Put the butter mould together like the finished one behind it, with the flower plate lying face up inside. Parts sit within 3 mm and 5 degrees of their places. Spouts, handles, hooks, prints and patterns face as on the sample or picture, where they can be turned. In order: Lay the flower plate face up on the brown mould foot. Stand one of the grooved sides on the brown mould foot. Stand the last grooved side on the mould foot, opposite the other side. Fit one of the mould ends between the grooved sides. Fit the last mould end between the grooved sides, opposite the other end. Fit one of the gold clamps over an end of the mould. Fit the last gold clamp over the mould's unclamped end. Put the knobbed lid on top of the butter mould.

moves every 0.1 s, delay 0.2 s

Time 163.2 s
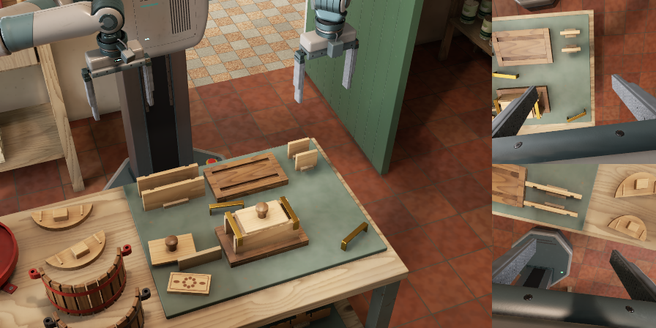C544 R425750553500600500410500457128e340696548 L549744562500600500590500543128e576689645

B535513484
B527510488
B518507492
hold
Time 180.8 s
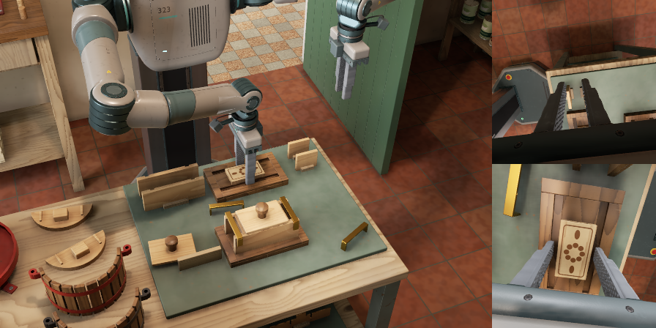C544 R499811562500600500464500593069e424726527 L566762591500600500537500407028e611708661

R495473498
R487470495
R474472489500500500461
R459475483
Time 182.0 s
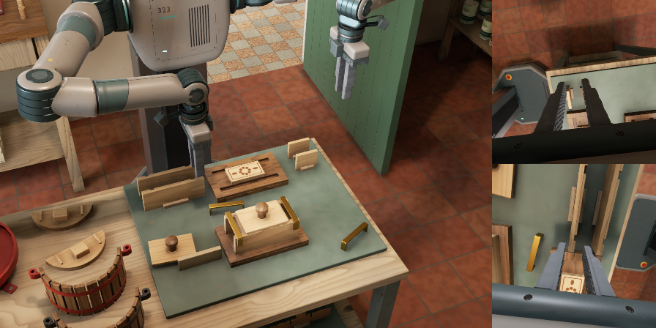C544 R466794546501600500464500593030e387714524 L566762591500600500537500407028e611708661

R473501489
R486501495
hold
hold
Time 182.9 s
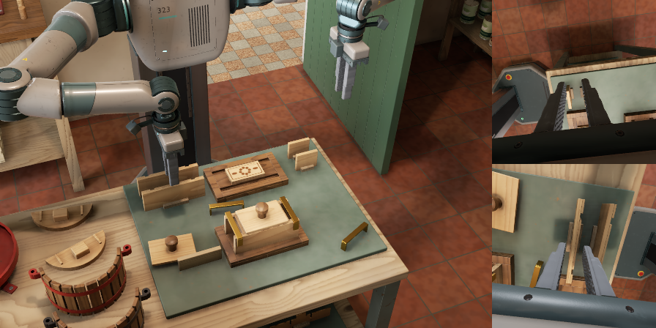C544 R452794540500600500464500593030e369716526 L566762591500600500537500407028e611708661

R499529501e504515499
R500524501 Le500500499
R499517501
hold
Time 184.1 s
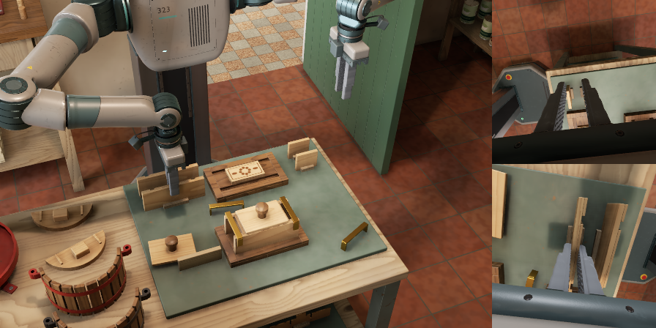C544 R452806540500600500464500593011e370721526 L566762591500600500537500407028e611708661

R499488501
R499482501
R500479501
R508477502501500500500
R518476504502499500500
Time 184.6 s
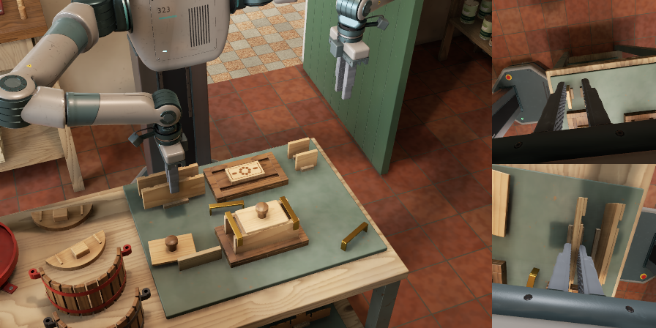C544 R452803540500600500464500593011e370719526 L566762590500600500537500407028e611708661

R535477508504499501500
R549480512506500501500
R559484513507500501500
R561489514508500501500
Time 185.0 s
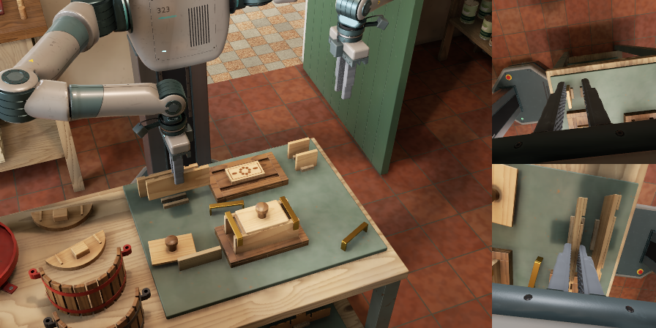C544 R457795541499600502463498593011e375715525 L565762591500600500537500407028e611708661

R561495514508500501500
R561500515508500501500e564507501
R561504514507500501500
R559507513507500500500
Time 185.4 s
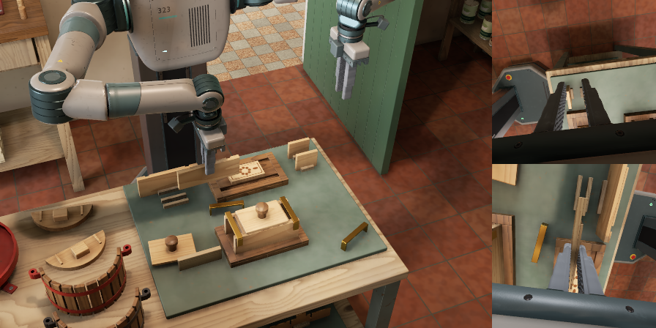C544 R478791546497599512464488592011e397715523 L566762591500600500537500407028e611708661

R548509511505500500500
R535510508504500500500
R518507505
hold
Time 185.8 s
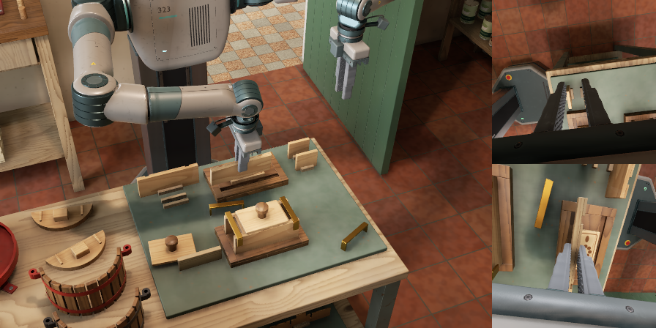C544 R499793551495598521464479591011e418719526 L566762591500600500537500407028e611708661

R500500501
hold
hold
R499503501
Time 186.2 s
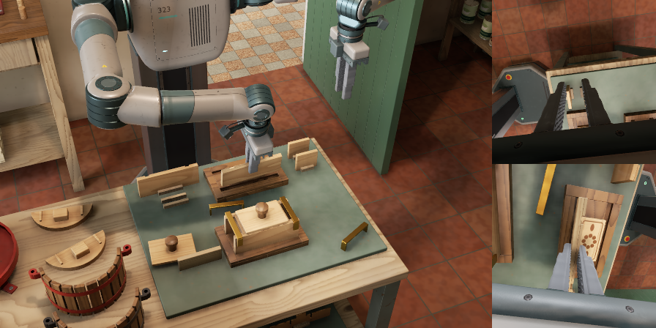C544 R504795552495597522464477590011e423721527 L566762591500600500537500407028e611708661

R498506501
R497509502
R497508502
R498507502
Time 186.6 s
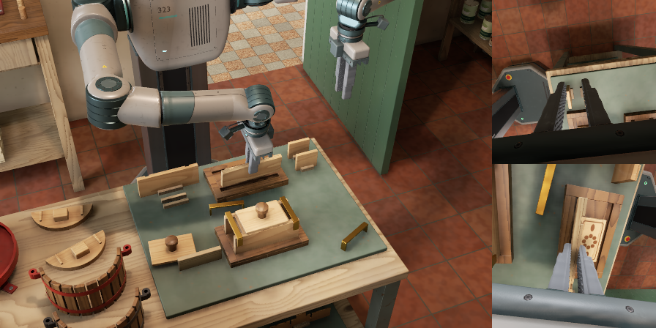C544 R504796552495597522464477590011e423722527 L566762591500600500537500407028e611708661

R499505501
R499503500
R499501499498500499500
R497501501493500497500
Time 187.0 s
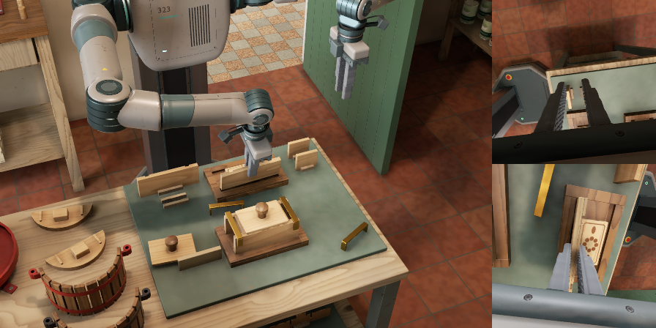C544 R503799552495597522464477590011e423723527 L566762591500600500537500407028e611708661

R496502503487500495500
R496503505485500495500
R497504506486500497500
R498504505490500499500
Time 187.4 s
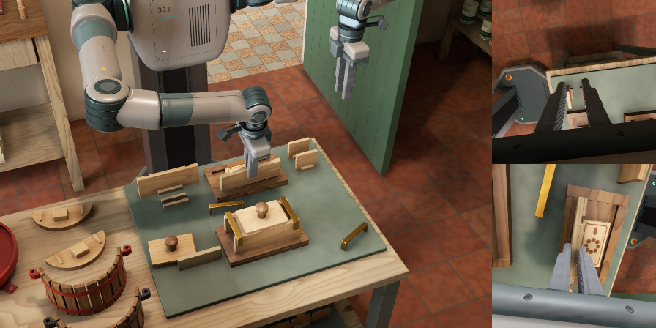C544 R503801552497599516464485592011e422722526 L566762591500600500537500407028e611708661

R499504503493500501500
hold
hold
hold
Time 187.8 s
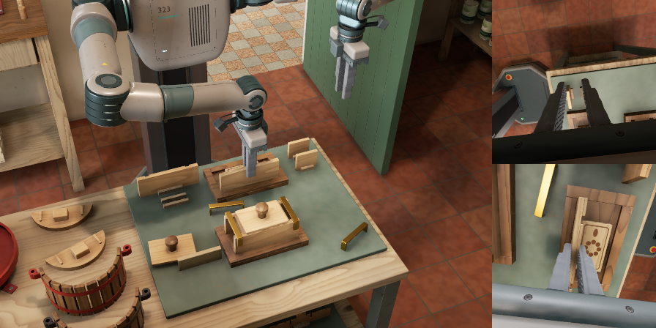C544 R503802554500600501463499593011e423719527 L566762591500600500537500407028e611708661

hold
hold
R498500501500501500514
hold
hold
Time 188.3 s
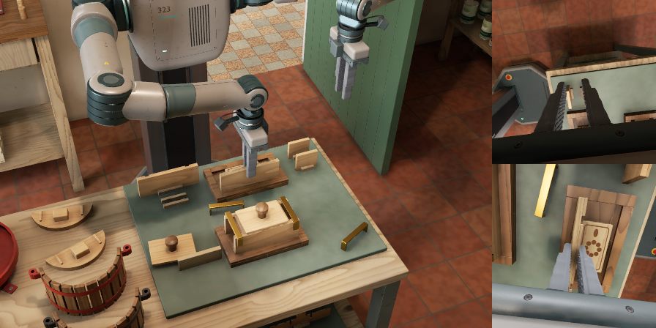C544 R503802554500600500463500593011e424719527 L566762591500600500537500407028e611708661

hold
R499494501
R499487501
R499479501e500485501
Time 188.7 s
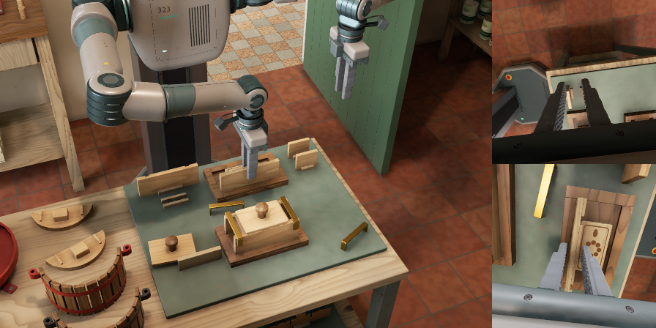C544 R502803554499600500464500593025e423719527 L566762591500600500537500407028e611708661

R499475501
R494475501
R486479500
R470485500500500500505
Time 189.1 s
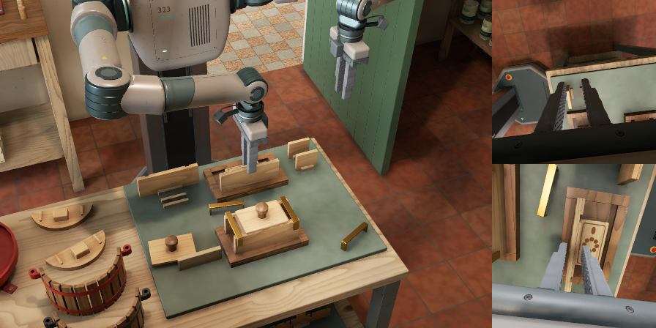C544 R502796554500600500464500593025e423715527 L566762591500600500537500407028e611708661

R453490499
R439494500
R433497500
R432500501
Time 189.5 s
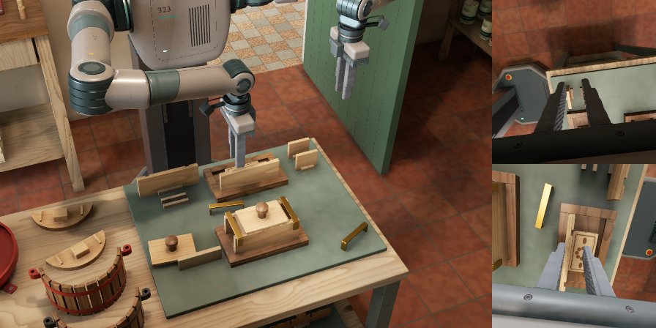C544 R492791554500600500464500593030e415711526 L566762591500600500537500407028e611708661

R432503501e435501500
R433505500e436500504
R432506500500499501500
R440506500
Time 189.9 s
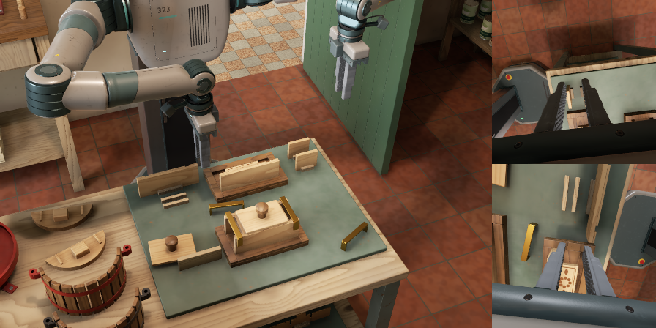C544 R469791553500600500464500593030e393711524 L566762591500600500537500407028e611708661

R452506501
R469505501
R484503501
hold
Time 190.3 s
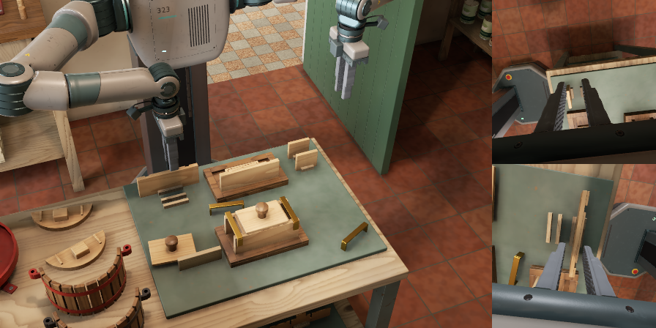C544 R449794553500600500463500593030e371712526 L565762591500600500537500407028e611708661

hold
hold
hold
R499507501
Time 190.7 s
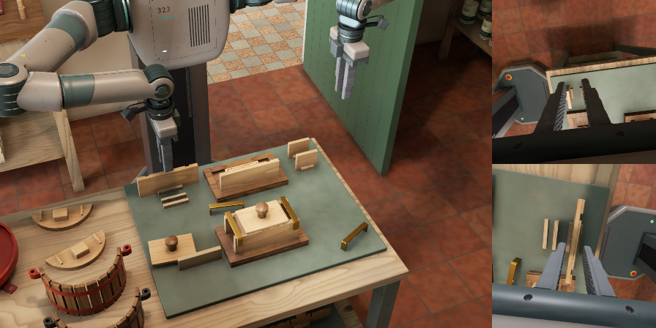C544 R447794553500600500463500593030e367713527 L566762591500600500537500407028e611708661

R500516501
R500525501
R500529501500501499500
R499524501
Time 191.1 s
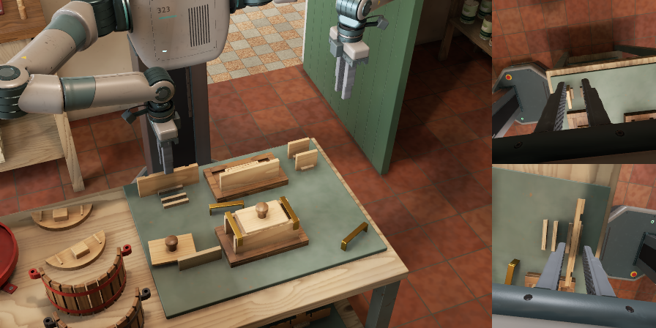C544 R447798553499600500463500593030e368714527 L566762591500600500537500407028e611708661

R499517501
hold
R499502500500500500470
Re503495500
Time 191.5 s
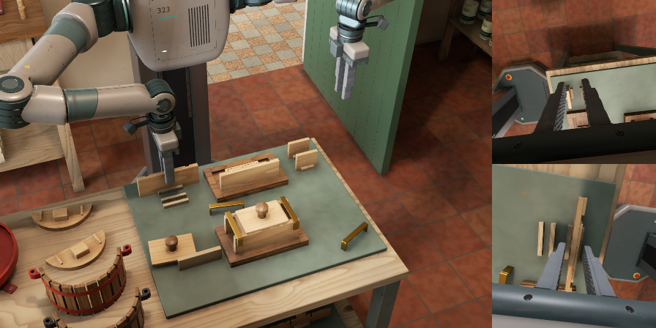C544 R447806553500600500464500593030e368721526 L566762590500600500537500407028e611708661

hold
hold
hold
R500495501
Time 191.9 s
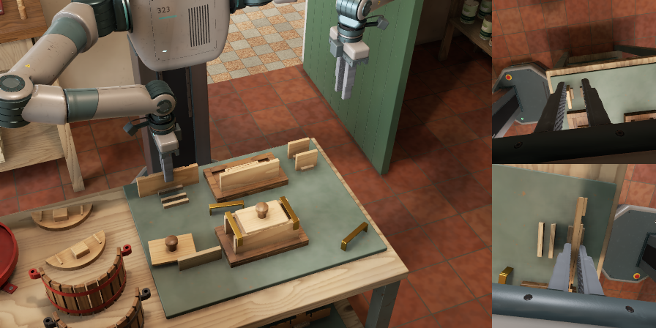C544 R447806553500600500464500593011e368720526 L566762591500600500537500407028e611708661

R500490501
R500483501
R500480501500498500500
R503476503500490501500
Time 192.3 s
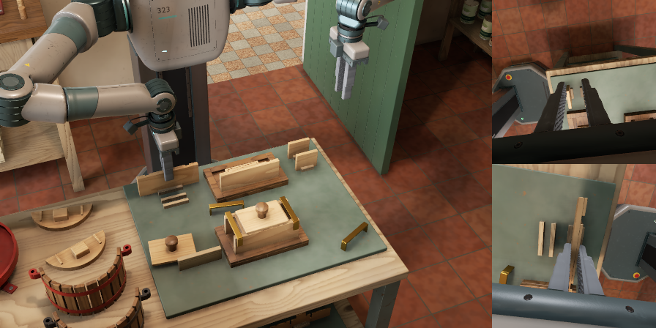C544 R447804553500600500464500593011e369719526 L566762590500600500537500407028e611708661

R509475506501480501500
R519473510502462502500
R527473514503448503500
R531473515502438504500e550481494
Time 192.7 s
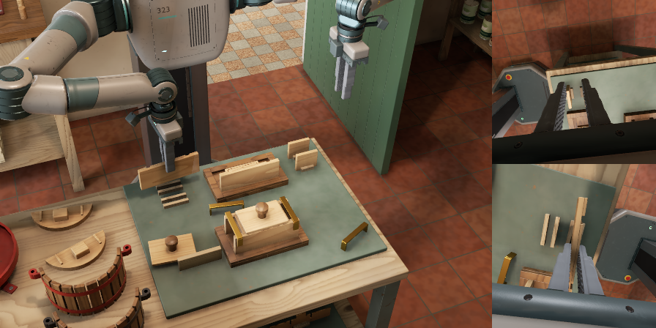C544 R449796554499600501451499587011e370714526 L565762591500600500537500407028e611708661

R533474516502434504500e554480496
R533475515501433505500
R533477515500433505500
R533480514499433505500
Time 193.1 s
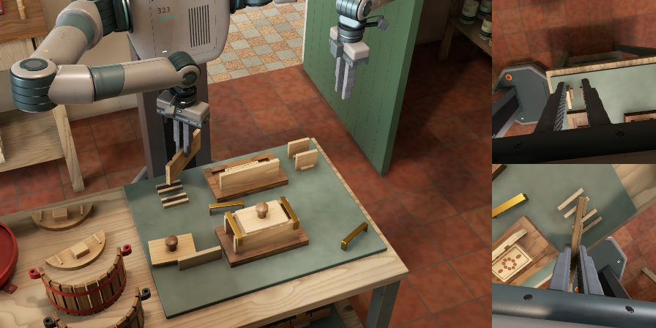C544 R460787559494600501405494532011e385708525 L566762590500600500537500407028e611708661

R533483514498433504500e551490504
R534488514498433504500e548493505
R534494514497433503500e543494506
R535501513496433502500
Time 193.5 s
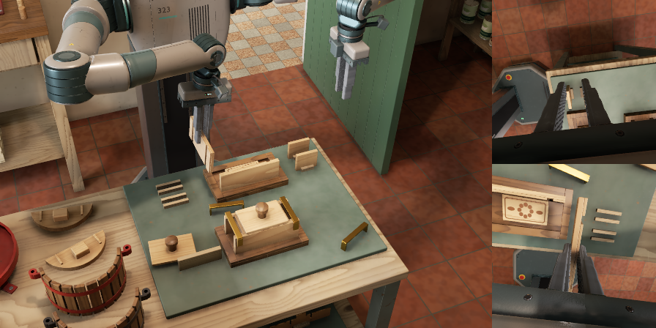C544 R472781564490599492412488454011e404704525 L566762591500600500537500407028e611708661

R536506513495433501500
R537514514495434500500
R536520514495436499500
R530525513496446499500e517519501
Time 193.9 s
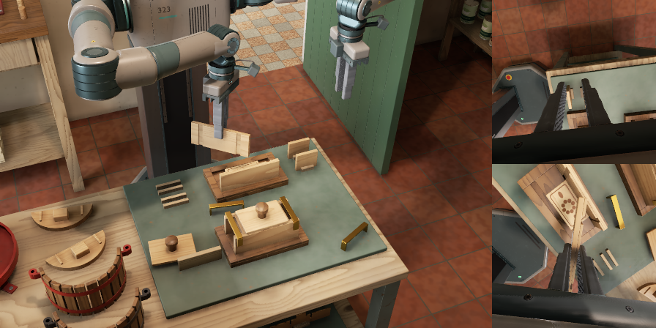C544 R484781568498598482472482406011e419703528 L566762591500600500537500407028e611708661

R522527510497460499500
R512526506498477499500
R505522503
R500514501
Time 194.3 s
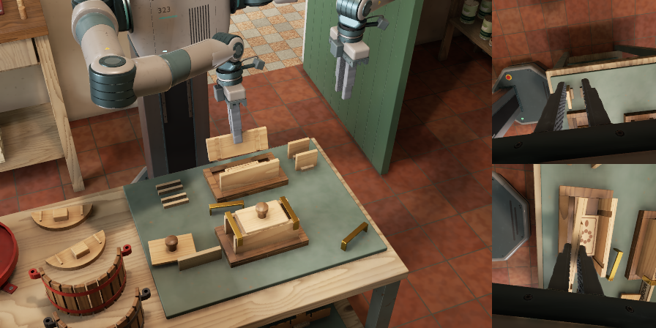C544 R495790572510597480531478407011e426709529 L566762591500600500537500407028e611708661

hold
hold
hold
R498503500
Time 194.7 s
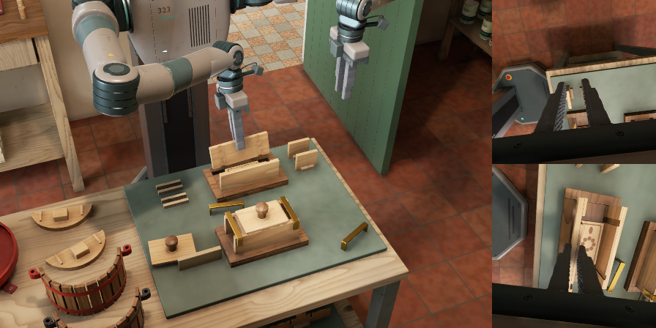C544 R495795573512597480535477409011e428714529 L566762591500600500537500407028e611708661

R498507500
R498510499
R499509499
R499507499
R499505500
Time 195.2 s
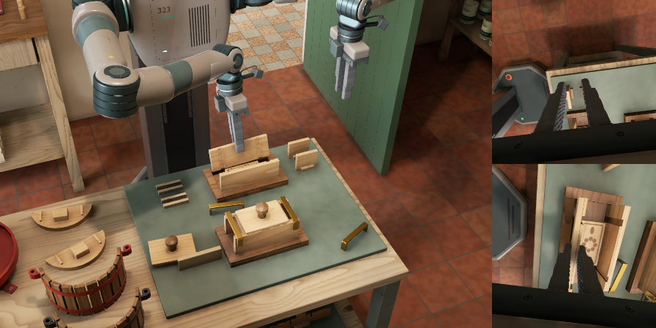C544 R495798572512597480535477409011e427715529 L566762591500600500537500407028e611708661

R499502501501500500500
R498501502502500500500
R498501499507500503500
R498502496512500505500
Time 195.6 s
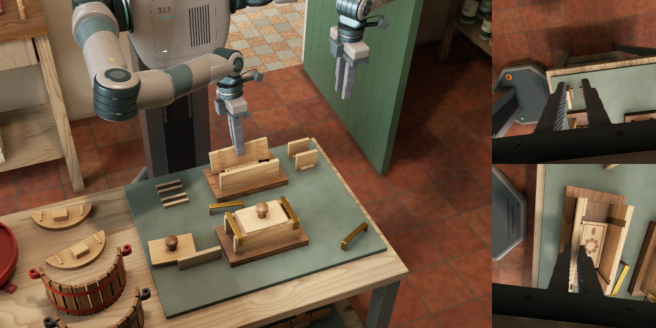C544 R495800572511597481535478409011e427717528 L566762591500600500537500407028e611708661

R500504495515500507500
R501505496513500506500
R501505498509499506500
R500503499
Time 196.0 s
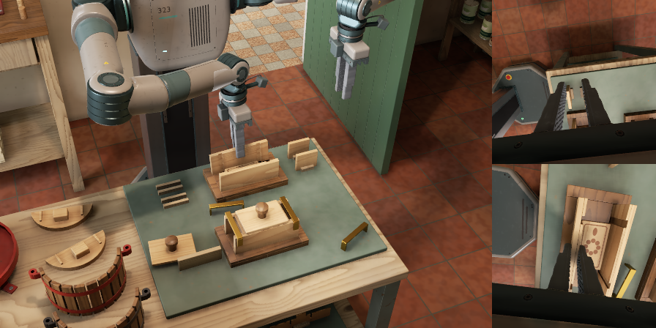C544 R495801571505600494536493407011e424719527 L566762591500600500537500407028e611708661

R500501500502500503500
R499501501500500501500
R499500501
hold
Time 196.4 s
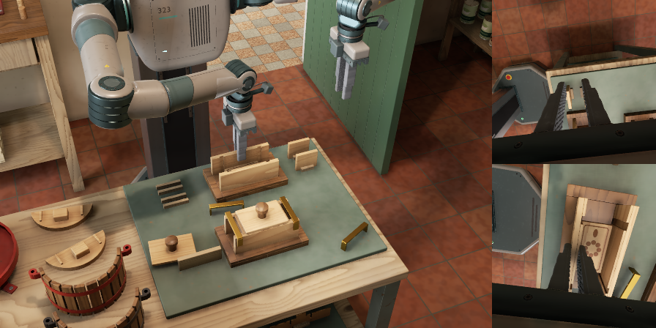C544 R496802570500600500537500407011e424721527 L566762591500600500537500407028e611708661

hold
R499500500500500500514
hold
hold
hold
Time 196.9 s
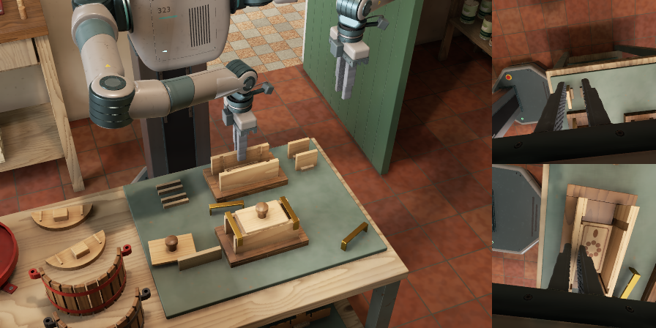C544 R496802570500600500537500407013e424721527 L566762591500600500537500407028e611708661

R499498501
R499491501
R498483501 L498500500
R498476501 L494506500
R498474500 L488514500
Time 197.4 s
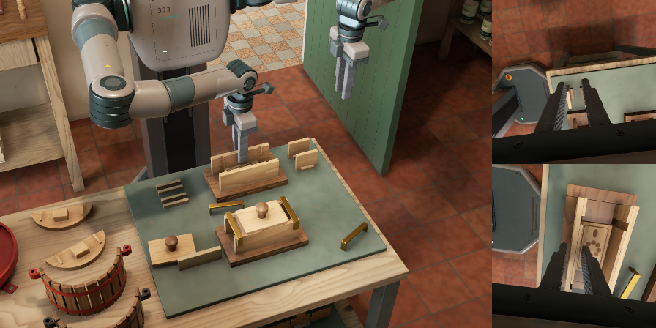C544 R496802570500600500537500407025e425721527 L566762591500600500537500407028e611708661

R495475495500502500500 L479523500500501500500
R490478488500505500525 L472530499
R482481477500509500500 L467535499
R475484468500512499500 L465537498
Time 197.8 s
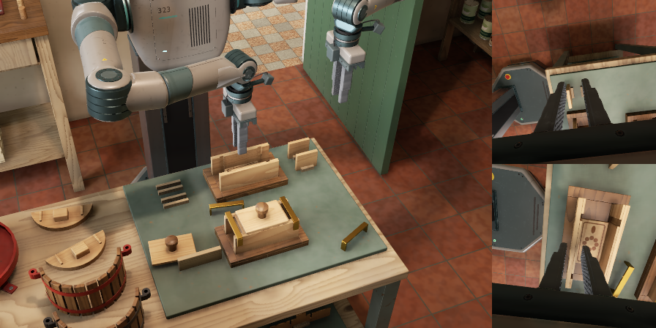C544 R496794570500600500536500407025e423716527 L563767590500600500537500407028e611709659

R467486457500516500500e452492493 L465538498
R462487450500519500500e444492494 L465538498
R459488446500521500500e444492497 L466537499500501501500
R458490445500522500500 L467535499
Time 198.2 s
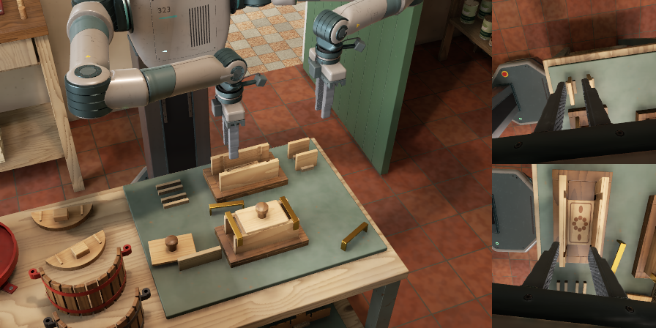C544 R489788560500600500524500403050e411712525 L552779589500600500537500407028e610713650

R458490445500522500500 L472529499
R458491445500522500500 L479524500
R458491445500521500500 L488514500
R458492445499521500500
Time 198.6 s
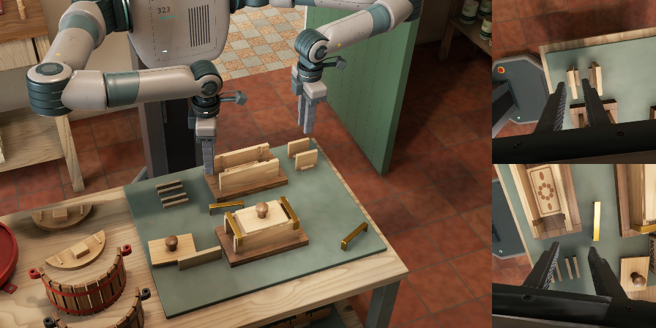C544 R475785541500600500498500400050e392710524 L541792588500600500536500407028e608719640

R458492445499521501500e462497507 L498501501
R458493445499522501500 Le499496498
R458493445499522500500
R458493445499521500500
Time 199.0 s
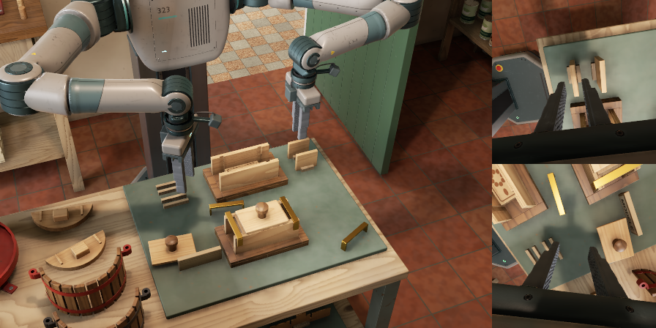C544 R461782521501600500473501404050e376710526 L538796588500600500536500407028e607721637

R458495445500521500500
R459494445500521500500
R463494450499519500500
R467495457499517501500
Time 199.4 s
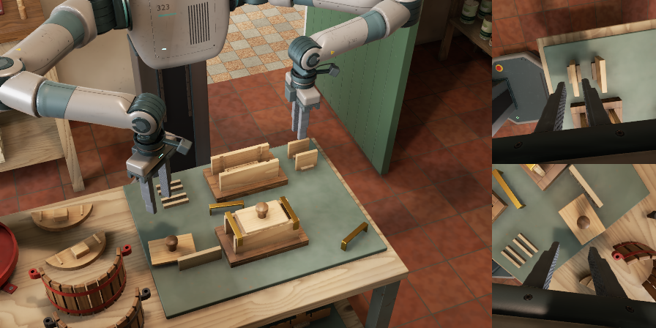C544 R447780501501600500449501414050e366709528 L538796588500600500536500407028e607720637

R475495468499513501500
R483496478499509501500
R491497488499505500500
hold
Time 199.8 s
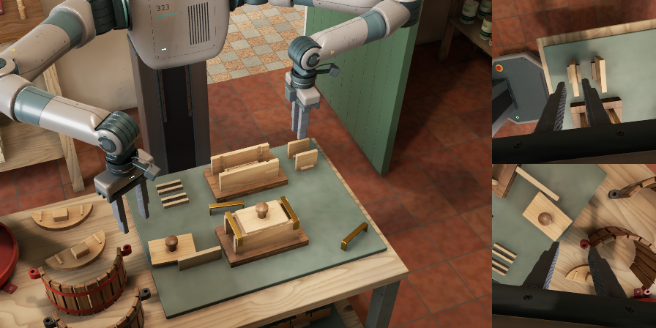C544 R435778485501600501432501427050e362710529 L537796588500600500536500407028e607720637

hold
hold
hold
hold
hold
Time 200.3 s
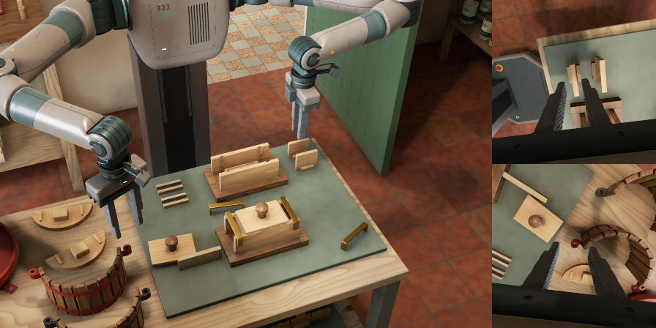C544 R433778482501600500429500430050e362710529 L538796588499600500536500407028e607720637

R501499502
hold
hold
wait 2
L500507500
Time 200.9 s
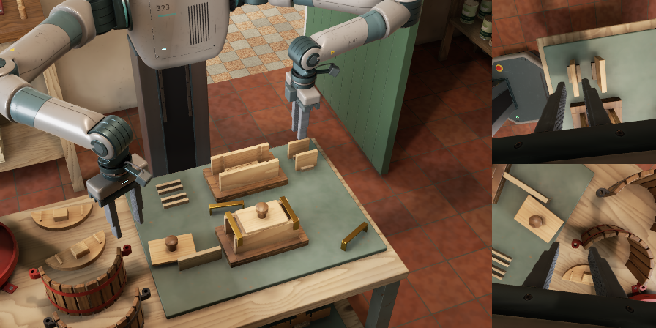C544 R434778482501600500429500430050e362710529 L538796588499600500536500407028e607720637

L500515500
L500525500
L501528501
L500524501
L500516501
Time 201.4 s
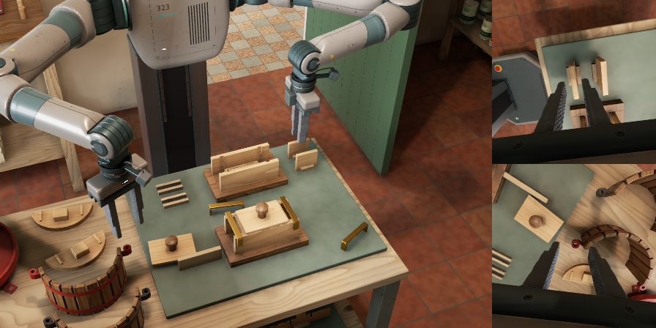C544 R434778482501600500429500430050e362710529 L538800588499600500536500407028e607723637

hold
L500501501499500499472
hold
hold
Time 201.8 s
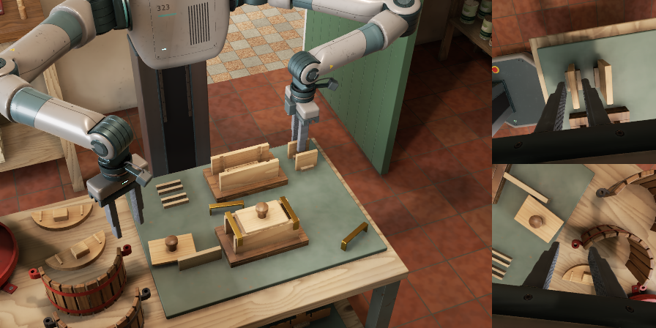C544 R434778482501600500429500430050e362710529 L538807588499600500536500407028e606727637

L500499501500500500500
L499498501
L499492501
L499484501
